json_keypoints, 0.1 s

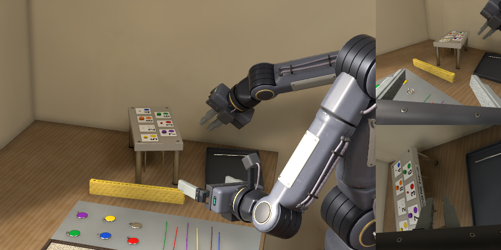R 544 149 145, 71 5 -70, -55 -58 -60, 15. L 316 375 140, 97 -17 -17, -20 -97 -15, 110. Camera -488 1219 760, 66 -64 -39, -68 -73 6
{"right": {"points": [459.1, 143.6, 229.6, 554.2, 159.4, 156.1, 534.6, 139.1, 134.8]}, "left": {"points": [199.2, 395.6, 160.4, 302.8, 311.9, 130.6, 328.6, 437.9, 150.0]}}

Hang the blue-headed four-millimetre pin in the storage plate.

{"right": {"points": [466.4, 117.7, 230.0, 556.5, 134.5, 150.5, 532.1, 122.1, 128.1]}, "left": {"points": [198.9, 395.4, 160.4, 302.6, 311.9, 130.6, 328.3, 437.8, 150.2]}}
